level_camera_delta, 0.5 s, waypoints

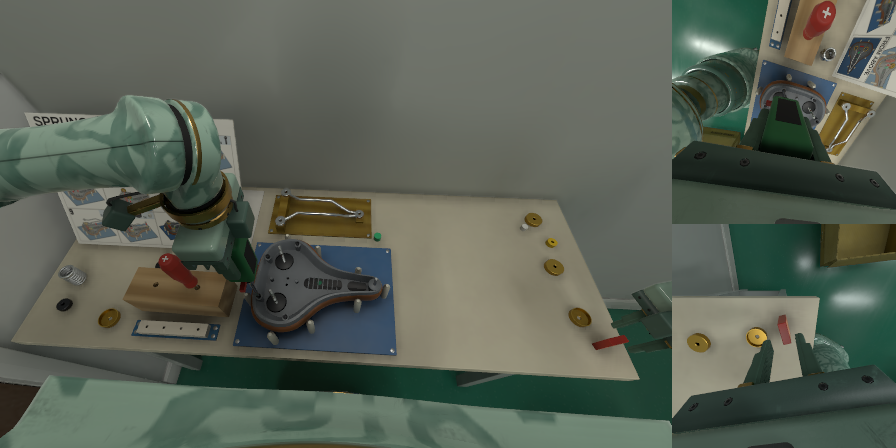R 529 549 126, 0 100 0, 17 1 -98, 32. L -149 382 199, -1 100 0, -1 0 100, 42. Base. Camera 615, 0 83 56, 100 0 0

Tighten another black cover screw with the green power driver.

R500500501 L500507500500500500490 B500500500
